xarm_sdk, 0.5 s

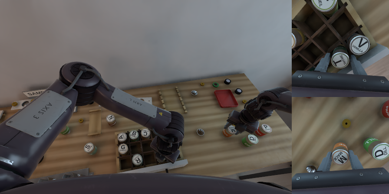R 396 -446 66, 0 1 -100, -57 -82 0, 45. L 271 -78 73, 0 0 -100, -57 -82 0, 55. Base. Head 0 55. Camera 128 -4 747, 57 0 -82, 0 -100 0
right.set_servo_cartesian([396.3, -446.4, 65.8, -179.7, 0.2, -34.6])
right.set_gripper_position(344)
left.set_servo_cartesian([271.2, -78.1, 73.3, 179.9, 0.2, -34.7])
left.set_gripper_position(422)
base.move(0.0, 0.0, 0.0)
head.move(-0.1, 54.9)

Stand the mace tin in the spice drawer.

right.set_servo_cartesian([396.5, -445.8, 113.5, -179.7, 0.1, -34.6])
right.set_gripper_position(267)
left.set_servo_cartesian([273.6, -75.3, 101.8, 180.0, 0.2, -34.7])
base.move(0.1, -0.2, 0.0)
head.move(-0.2, 54.8)
